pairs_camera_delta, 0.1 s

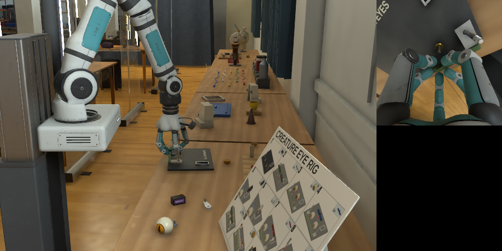R -64 97 1568, 0 96 28, -100 0 1, 21, tips 0 -21 142, 20 -8 142, 10 14 141, -10 14 140, -20 -7 141. Base. Camera 551, 0 -96 -26

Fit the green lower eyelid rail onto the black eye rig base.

position x=+12 y=-33 z=-21 rotation rx=+1.5 ry=+7.1 rz=-1.5 grip=+28 thumb thumb_x=+0 thumb_y=-14 thumb_z=+4 index index_x=+13 index_y=-2 index_z=+4 middle middle_x=+10 middle_y=+13 middle_z=+5 ring ring_x=-11 ring_y=+14 ring_z=+6 little little_x=-13 little_y=-4 little_z=+4 | base forward=+0 left=+0 turn_left=+0.0
